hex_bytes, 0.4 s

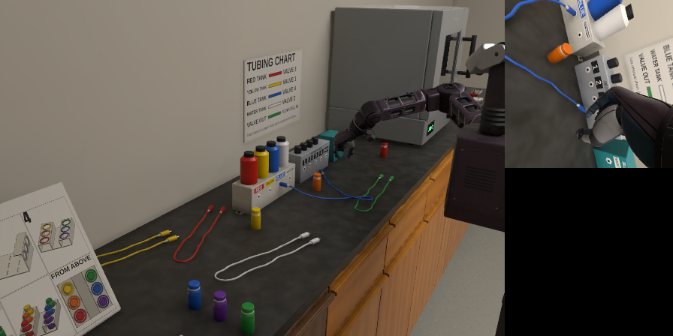R 332 562 1641, 15 92 36, -98 10 15, 13, tips 13 21 105, 13 57 106, 6 37 62, -8 34 56, -18 33 50. Base. Camera 653, 0 35 94, 100 -1 0

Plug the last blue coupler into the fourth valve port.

8148077EB800800800D6780080080080080080080080080080080080080080080081B76587A
